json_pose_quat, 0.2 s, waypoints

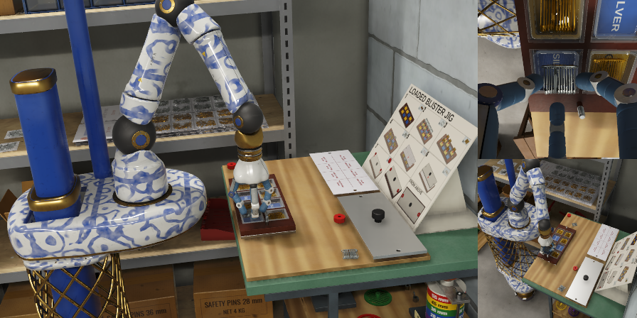R 342 -117 65, -1 0 -100, 87 -50 -1, 36, tips 0 -26 147, 26 16 147, -19 11 146. Base. Camera 195 -1430 766, 8 92 -39, 99 -12 -6
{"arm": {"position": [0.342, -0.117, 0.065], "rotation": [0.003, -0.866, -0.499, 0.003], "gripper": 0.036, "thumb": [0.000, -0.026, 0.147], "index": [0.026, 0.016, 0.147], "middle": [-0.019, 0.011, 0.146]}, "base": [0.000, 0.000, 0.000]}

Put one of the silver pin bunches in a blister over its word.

{"arm": {"position": [0.339, -0.118, 0.061], "rotation": [0.003, -0.870, -0.494, 0.003], "gripper": 0.022, "thumb": [0.000, -0.021, 0.146], "index": [0.022, 0.011, 0.145], "middle": [-0.020, 0.011, 0.147]}}
